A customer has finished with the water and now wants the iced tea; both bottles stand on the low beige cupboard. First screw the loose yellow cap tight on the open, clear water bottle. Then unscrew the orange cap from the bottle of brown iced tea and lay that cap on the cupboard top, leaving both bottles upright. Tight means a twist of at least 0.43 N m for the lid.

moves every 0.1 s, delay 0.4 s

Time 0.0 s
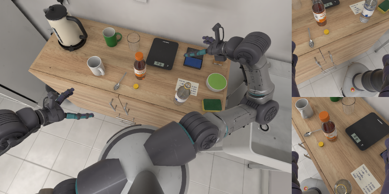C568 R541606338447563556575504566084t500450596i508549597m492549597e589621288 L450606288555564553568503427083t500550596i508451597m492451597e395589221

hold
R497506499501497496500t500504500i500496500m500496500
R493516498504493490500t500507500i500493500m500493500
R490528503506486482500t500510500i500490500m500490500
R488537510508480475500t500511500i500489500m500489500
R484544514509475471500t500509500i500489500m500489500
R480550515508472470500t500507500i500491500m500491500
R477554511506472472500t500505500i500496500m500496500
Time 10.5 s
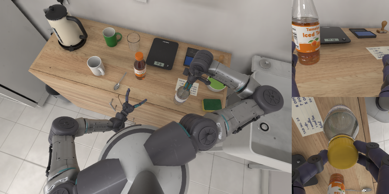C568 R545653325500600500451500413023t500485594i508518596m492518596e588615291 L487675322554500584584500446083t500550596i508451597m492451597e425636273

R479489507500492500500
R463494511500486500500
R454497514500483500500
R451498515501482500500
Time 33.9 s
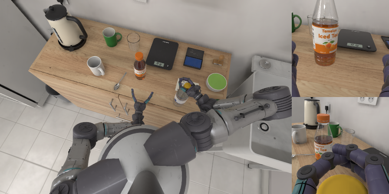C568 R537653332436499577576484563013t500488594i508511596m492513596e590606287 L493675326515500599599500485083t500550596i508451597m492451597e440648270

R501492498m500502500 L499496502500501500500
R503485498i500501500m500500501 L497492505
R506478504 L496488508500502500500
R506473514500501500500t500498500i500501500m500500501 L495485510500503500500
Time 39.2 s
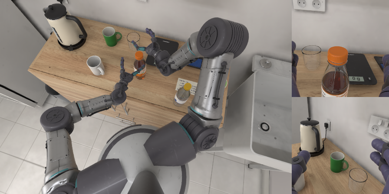C568 R493620363439500579578484560062t500463596i508536597m492536597e541572314 L483644348534500594594500466083t500550596i508451597m492451597e426626278

R500520500e500521500 L500520499e500521500
R500521500e499521500 L500521499e500521500
R500520500e500521500 L500521500e500521500
R500519499e500520499 L500519500e500520500
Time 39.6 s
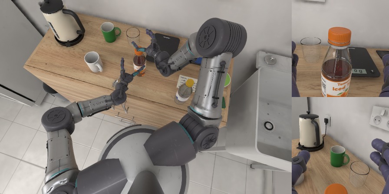C568 R493622363439500579578484560062t500463596i508536597m492536597e541572315 L483645348534500594594500466083t500550596i508451597m492451597e426626278

R500520499e500520500 L500519500e500520500
R500520500e500520500 L500520500e500520500
R500519500e500520500 L500520500e500520500
R500519500e500519499 L500519499e500519500
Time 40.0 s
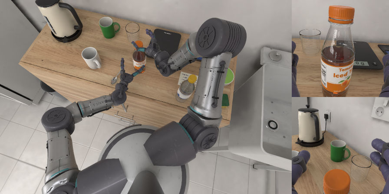C568 R493622363439500579578484560062t500463596i508536597m492536597e541572315 L483645348534500594594500466083t500550596i508451597m492451597e426626278

R500516499e501518497 L500515499e499517501
R500510500e502512496 L500510500e499513501
hold
hold
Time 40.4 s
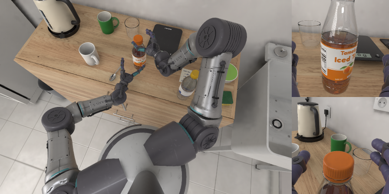C568 R493622363439500579578484560062t500463596i508536597m492536597e541573315 L483645348534500594594500466083t500550596i508451597m492451597e426627278

hold
hold
hold
L504500510
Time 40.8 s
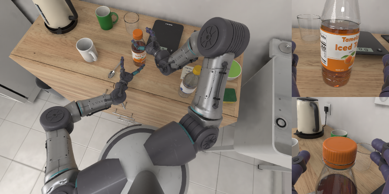C568 R493620363439500579578484560062t500463596i508536597m492536597e541571314 L483643348534500594594500466083t500550596i508451597m492451597e426624278

L508500521
L511500528500499500500
L511500530
R500500499 L511500529
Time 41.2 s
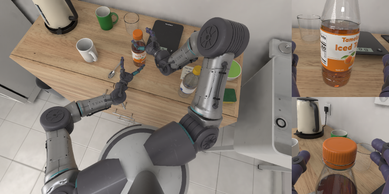C568 R493620363439500579578484560062t500463596i508536597m492536597e541571314 L484643350534500594594500466083t500550596i508451597m492451597e427624279

L510500528
L509499526
L507499522t500498500i500502500m500501500
L504501512t500495500i500505500m500505500
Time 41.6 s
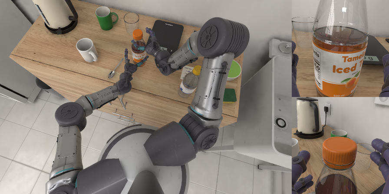C568 R493620363439500579578484560062t500463596i508536597m492536597e541571314 L488644361533500594594500467083t500550596i508451597m492451597e436625282

Lt500495500m500501500
L499500500t500495500i500504500m500499500
Lt500496500i500504500
Lt500496500i500504500
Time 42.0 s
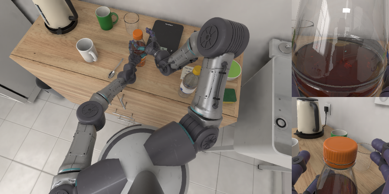C568 R493620363439500579578484560062t500463596i508536597m492536597e541571314 L492644371533500594594500467083t500548596i508453597m492452597e454627283

Li500504500
Lt500497500i500504500
Li500504500
Li500504500
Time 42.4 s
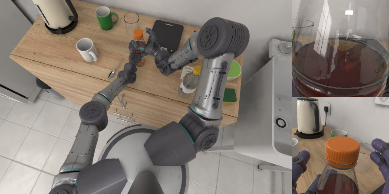C568 R493620363439500579578484560062t500463596i508536597m492536597e541571314 L492644371533500594594500467076t500542596i508459597m492451597e454627283

Lt500499500i500504500
Lt500498500i500504500
Li500504500
Li500504500
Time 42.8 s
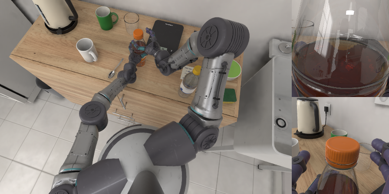C568 R493620363439500579578484560062t500463596i508536597m492536597e541571314 L492644371533500594594500467071t500539596i508463597m492451597e454627283

Lt500499500i500504500
Lt500499500i500505500
Lt500498500i500505500
Li500499500
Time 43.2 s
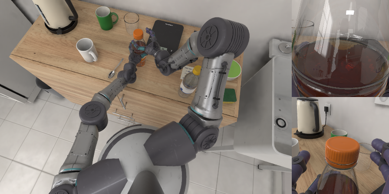C568 R493620363439500579578484560062t500463596i508536597m492536597e541571314 L492644371533500594594500467067t500538596i508467597m492451597e454627283

hold
Lt500498500
hold
hold
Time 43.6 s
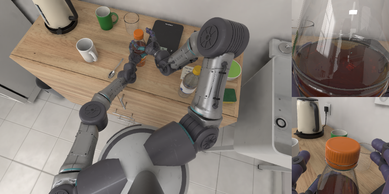C568 R493620363439500579578484560062t500463596i508536597m492536597e541571314 L492644371533500594594500467064t500536596i508470597m492451597e454627283

hold
Lt500485500i500514499m500514504
Lt500467493i500527495m500530504
Lt500457482i500536488m500543500
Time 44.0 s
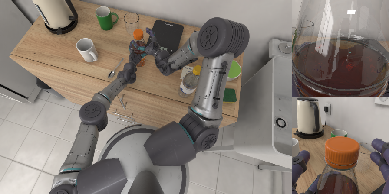C568 R493620363439500579578484560062t500463596i508536597m492536597e541571314 L492644371533500594594500467064t500535596i508468597m492451597e454627283

Li500534488m500534499
Lt500462483i500533488m500526499
R499500501t500505500i500498500m500499500 Li500533488m500520500
R494500507i500496500m500496500
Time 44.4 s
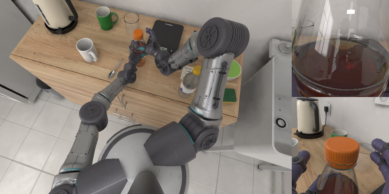C568 R493620363439500579578484560062t500463596i508536597m492536597e541571314 L492644371533500594594500467050t500529596i508473596m492464600e454627283

R488499513t500512500i500492500m500493500
R484499517t500500501i500499500m500499500
R483500518t500499500i500499500m500499500
R485500516t500509499i500489499m500490499
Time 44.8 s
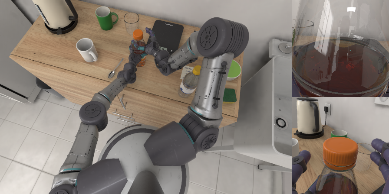C568 R492620364439500579578484560058t500466596i508535597m492535597e540571315 L492644371533500594594500467048t500529595i508473596m492467599e454627283

R489499513t500498500i500498500m500499500
R494499507t500501500i500496500m500497500
Rt500499500i500497500m500497500
Ri500495500m500495500
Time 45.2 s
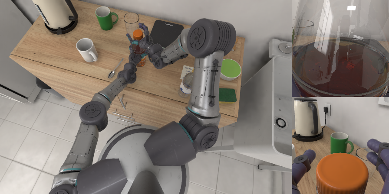C568 R486620372439500579578485560051t500469596i508530597m492531597e535574317 L492644371533500594594500467048t500530595i508474596m492467599e454627283

Rt500503500i500495500
Rt500505500i500495500m500495500
Rt500505500i500495500m500500499
Rt500505500i500495500m500501500
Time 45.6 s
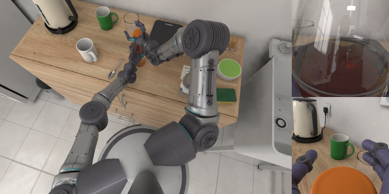C568 R484620374439500579578485560043t500471596i508525597m492526597e533574317 L492644371533500594594500467048t500530595i508473596m492467599e454627283

Rt500505500i500495500 Li500533489m500519500
Rt500505500i500495500
Rt500505500i500495500
Rt500505500i500495500
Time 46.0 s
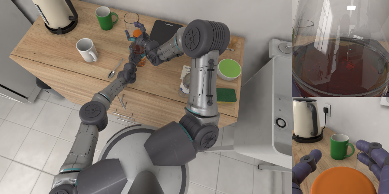C568 R484620374439500579578484560035t500476596i508520597m492523597e533574317 L492644371533500594594500467048t500530595i508473596m492467599e454627283

Rt500505500i500495500
Rt500505500i500495500
Rt500505500i500495500
Rt500505500i500495500
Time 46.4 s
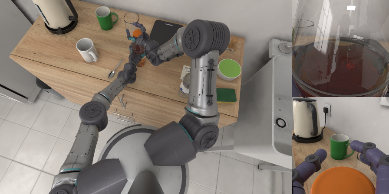C568 R484620374439500579578485560028t500481596i508515597m492525597e533574317 L492644371533500594594500467048t500529595i508473596m492468599e454627283

Rt500505500i500495500
Rt500505500i500495500
Rt500502500i500495500
Rt500502499i500497499m500498499
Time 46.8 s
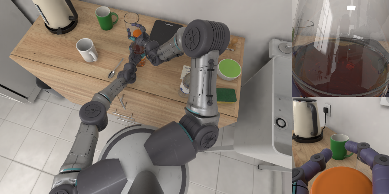C568 R484620374439500579578484560018t500488596i508509597m492525597e533574317 L492644371533500594594500467048t500529595i508473596m492468599e454627283

Rt500516490i500488493m500484496
Rt500528477i500479484m500473490
Rt500530470i500475479m500468486 Lt500462485m500517501
Rt500521480i500480483m500479490
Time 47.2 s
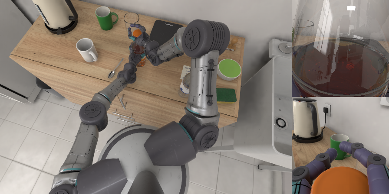C568 R484620374439500579578485560012t500491596i508504597m492525597e533574317 L492644371533500594594500467048t500529595i508473596m492468599e454627283

R500500500t500514491i500486491m500485494
R500503500t500512494i500492496
R500505500
R500505500i500490490m500485493
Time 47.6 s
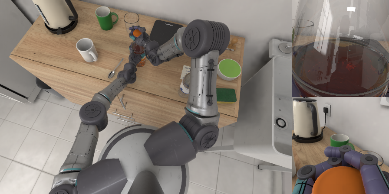C568 R484620374439500579578484560000t500508584i508487585m492506590e533575317 L492644371533500594594500467048t500530595i508473596m492467599e454627283

Rt500512493i500488487
Rt500511494i500487486
hold
R501505501
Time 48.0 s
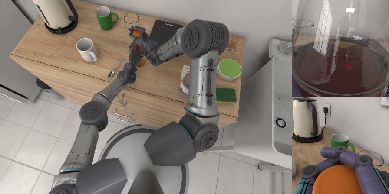C568 R484620374439500579578484560000t500508586i508488588m492507592e533575318 L492644371533500594594500467048t500530595i508473596m492467599e454627283

R501507501t500511495i500488486
R500509500500499501500
R499509499500492501500t500516485i500492494m500484492
R498509498500485501500
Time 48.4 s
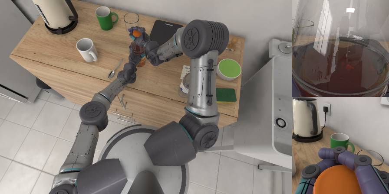C568 R484620374439501580578484560000t500508587i508486586m492507592e533575318 L492644371533500594594500467048t500530595i508473596m492467599e454627283

R497509497501481501500
R497509497501480501500t500514488i500490491m500485493
R497509496500480501500
R497509496500479501500
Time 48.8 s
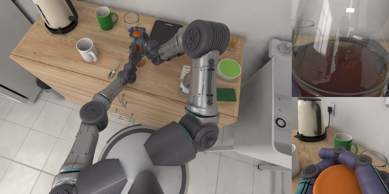C568 R483621373432501573572484568000t500509586i508488588m492506591e535576318 L492644371533500595595500467048t500529595i508473596m492467599e454627284

R497508496500478501500
R498508496500478501500i500487489
R498508495500478501500
R498508495499478501500
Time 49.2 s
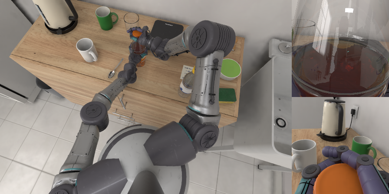C568 R482621372415500553552484584000t500509585i508490589m492506591e539578320 L491644372531500595595500469048t500529595i508472596m492467599e455627284

R498508495499478501500
R498508495499479500500
R498509497499485501500
R499509499499493501500
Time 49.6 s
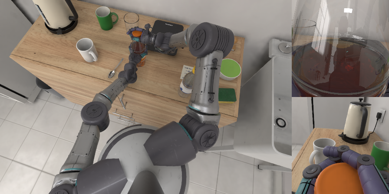C568 R481621370405500531531483594000t500510585i508490589m492507591e540581321 L491644372530500595595500470048t500529595i508472596m492466599e455627284

R500500501500501500500 L500500501500500500500
Lt500462485m500520500
R499501501
Ri500490491
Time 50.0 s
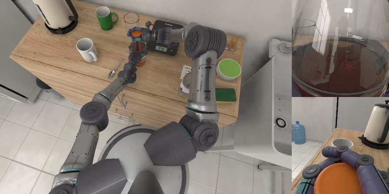C568 R480621367400501509509483598000t500510585i508489589m492507591e537584323 L491644372532500595595499468048t500529595i508472596m492466599e455627284

hold
hold
R500503500
R500504500500499500500
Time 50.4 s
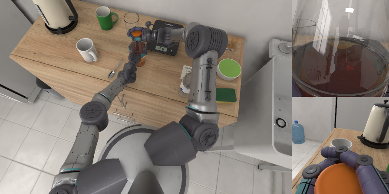C568 R480620367401501511511483598000t500509585i508488588m492506591e538584323 L491644372532500595595499468047t500529595i508473596m492468598e454627283

R500504499500494500500
R499504497499488500500
R499504496499484500500
R500504496499484500500
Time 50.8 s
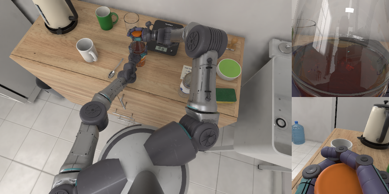C568 R481620367401501511510483598000t500509585i508488588m492506591e538584323 L491644372532500595595499468047t500529595i508473596m492468598e454627283

R500504497499489500500
hold
R499504500500498500500
Li500535489
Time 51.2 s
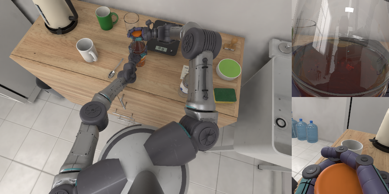C568 R481620366400501491491483598000t500510585i508488588m492507591e535589325 L491644372532500595595499468047t500529595i508473596m492468598e454627283

R500504500
hold
R500503500
R499501500t500512491i500492493m500487495
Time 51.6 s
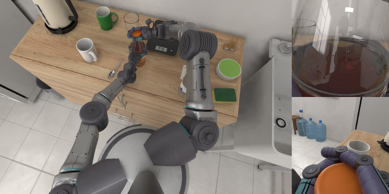C568 R480620365401502487487483598000t500509585i508488588m492506591e534590325 L491644372532500595595499468047t500529595i508473596m492468598e454627283

Rt500505496i500496497m500495498
Rt500499500i500500501m500500499
Ri500501500m500501500
R500501500t500499500
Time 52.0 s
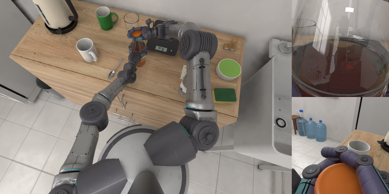C568 R481620365401502487487483598000t500510586i508488588m492506591e535590325 L491644372532500595595499468047t500529595i508473596m492468598e454627283

Rt500499500i500501499
Rt500495503i500507502m500504502
Rt500484508i500518506m500513505
Rt500473511i500529508m500521506
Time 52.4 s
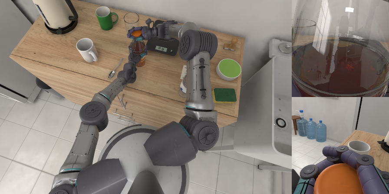C568 R481620365401501487487483598000t500508585i508489589m492508590e535590325 L491644372532500595595499468047t500529595i508473596m492468598e454627283

Rt500465510i500538507m500526504
Rt500471506i500542503m500527500
Rt500488502i500533498m500522498
Rt500501500i500522497m500515497
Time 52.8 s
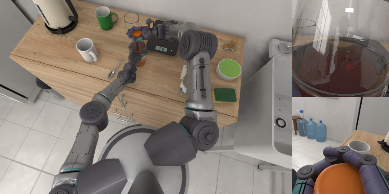C568 R481620365401501487487483598000t500503588i508492589m492515594e535590325 L491644372532500595595499468047t500529595i508473596m492468598e454627283

Rt500504500i500500501m500507499
Ri500486503m500501500
Ri500482503m500496501
Rt500501500m500493501
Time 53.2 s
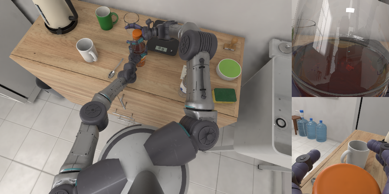C568 R481621365401501486486483598056t500475596i508538594m492546595e535590325 L491644372532500595595499468047t500529595i508473596m492468598e455627283

Ri500492500m500491501
Ri500495500m500491501
Rm500492501
Ri500497500m500493501
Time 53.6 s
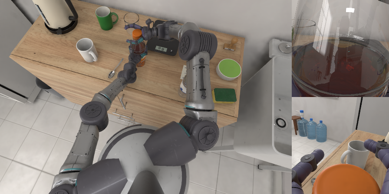C568 R481621365401501486486483598046t500478596i508525597m492545595e534590325 L491644372532500595595499468047t500529595i508473596m492468598e455627283

hold
Ri500499500m500496500
hold
hold
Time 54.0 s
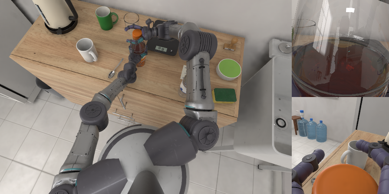C568 R481621365401501486486483598039t500478596i508520597m492536596e534590325 L491644372532500595595499468047t500529595i508473596m492468598e455627283

Ri500501500
hold
Rm500501501
R499499499t500497500i500504500m500504501
R500491499t500493500i500509500m500509501
R501482499499500500500t500496500i500507500m500507500
R502482499495500494500t500495500i500507500m500509499 L500500500
R503488499489501485500t500494500i500506500m500508499
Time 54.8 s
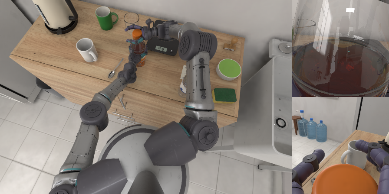C568 R481621365401501486486483598038t500478596i508520597m492533597e534590325 L491644372532500595595499468047t500529595i508473596m492468598e454627283

R503491499484502478500t500494500m500505500
R504492499481504474500m500501500e484478488
R504493499480506471500m500497500
R504493499480508470500m500496500
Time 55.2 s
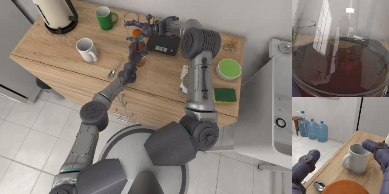C568 R481615365401507486485490598052t500473596i508528597m492542597e535584323 L491644372532500595595499468047t500529595i508473596m492468598e455627283

R505494499481511471500m500496500
R505495499482513471500m500497500
R505496500482517472500m500497500
R504498501482521473500m500497500
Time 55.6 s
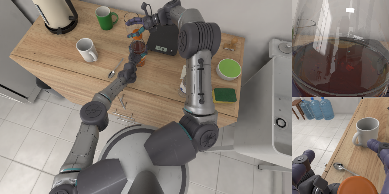C568 R483612364410541485494523597059t500468596i508532597m492544597e527575318 L491644372532500595595499468047t500529595i508473596m492468598e455627283

R503499501483525474500m500497500
R503500502484528474500m500497500
R504500502486530475500m500497500
R503501502489531476500m500497500
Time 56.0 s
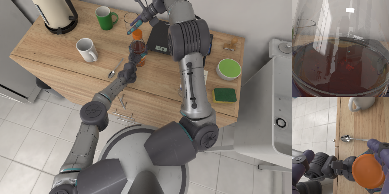C568 R486611364431571487530544585058t500467596i508532597m492540597e519573314 L491644372532500595595499468047t500529595i508473596m492468598e455627283

R503501502492532477500m500497500
R503502503494533477500m500497500
R503502503497532479500m500497500
R502502502499529482500
